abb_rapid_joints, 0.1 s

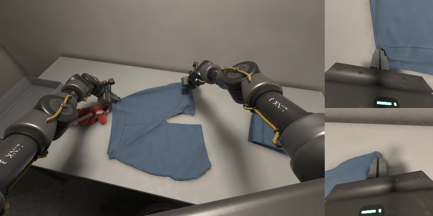R joints 74 13 -125 32 -24 -2 -50, 798 -293 24, 61 -3 -79, -5 -100 0, 3. L joints 70 1 -140 11 -7 50 -121, 744 135 29, 22 -49 -84, -96 6 -29, 2. Torso joints 804. Base. Head -10 52. Camera 124 -13 693, 61 -11 -79, -17 -98 0
T_ROB_R: MoveAbsJ [73.8,12.6,-124.9,32.3,-23.8,-2.1,-50.5], vmax, fine, tool0;
T_ROB_R: g_MoveTo 3.3;
T_ROB_L: MoveAbsJ [69.8,0.7,-139.9,10.7,-6.9,49.6,-121.4], vmax, fine, tool0;
T_ROB_L: g_MoveTo 2.1;
Set_torso [804.2];
Set_base [0.0,0.0,0.0];
Set_head [-10.1,52.0];

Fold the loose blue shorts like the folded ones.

T_ROB_R: MoveAbsJ [73.7,12.6,-124.9,32.1,-23.8,-2.0,-50.6], vmax, fine, tool0;
T_ROB_R: g_MoveTo 18.3;
T_ROB_L: MoveAbsJ [69.6,0.8,-141.5,10.5,-4.6,49.9,-119.0], vmax, fine, tool0;
T_ROB_L: g_MoveTo 17.1;
